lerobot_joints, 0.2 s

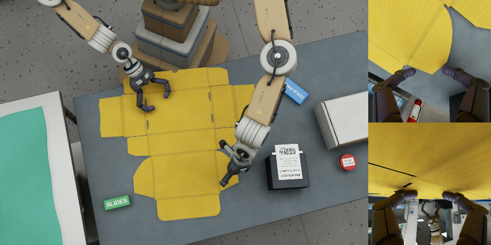R joints 69 0 -113 76 -10 -18 -6, 411 144 6, 31 71 -63, -92 40 0, 46, tips 0 -31 130, 0 32 131. L joints 84 39 -105 45 -56 5 79, 545 474 22, 27 4 -96, -90 37 -24, 52, tips 0 33 134, 0 -35 135. Torso joints 517. Base. Camera 726 375 1280, -22 -10 -97, -40 92 0
{"right_j1.pos": 69.1, "right_j2.pos": -0.3, "right_j3.pos": -112.6, "right_j4.pos": 75.6, "right_j5.pos": -9.9, "right_j6.pos": -17.7, "right_j7.pos": -6.4, "right_grip.pos": 37, "right_thumb_x.pos": 0.0, "right_thumb_y.pos": -31.0, "right_thumb_z.pos": 130.2, "right_index_x.pos": 0.0, "right_index_y.pos": 31.6, "right_index_z.pos": 130.6, "left_j1.pos": 84.0, "left_j2.pos": 39.1, "left_j3.pos": -105.4, "left_j4.pos": 45.1, "left_j5.pos": -56.3, "left_j6.pos": 4.8, "left_j7.pos": 79.1, "left_grip.pos": 41, "left_thumb_x.pos": 0.0, "left_thumb_y.pos": 32.8, "left_thumb_z.pos": 134.0, "left_index_x.pos": 0.0, "left_index_y.pos": -35.4, "left_index_z.pos": 135.4, "t1.pos": 516.5, "forward.pos": 0.0, "left.pos": 0.0, "turn_left.pos": 0.0}

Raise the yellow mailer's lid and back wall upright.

{"right_j1.pos": 68.3, "right_j2.pos": -0.8, "right_j3.pos": -113.3, "right_j4.pos": 74.5, "right_j5.pos": -9.7, "right_j6.pos": -17.3, "right_j7.pos": -7.1, "right_grip.pos": 43, "right_thumb_x.pos": 0.0, "right_thumb_y.pos": -32.7, "right_thumb_z.pos": 132.1, "right_index_x.pos": 0.0, "right_index_y.pos": 39.6, "right_index_z.pos": 134.4, "left_j1.pos": 83.9, "left_j2.pos": 40.0, "left_j3.pos": -105.4, "left_j4.pos": 45.2, "left_j5.pos": -56.2, "left_j6.pos": 4.9, "left_j7.pos": 78.6, "left_grip.pos": 43, "left_thumb_x.pos": 0.0, "left_thumb_y.pos": 35.4, "left_thumb_z.pos": 134.5, "left_index_x.pos": 0.0, "left_index_y.pos": -35.6, "left_index_z.pos": 135.7, "t1.pos": 516.1, "forward.pos": 0.0, "left.pos": 0.0, "turn_left.pos": 0.0}
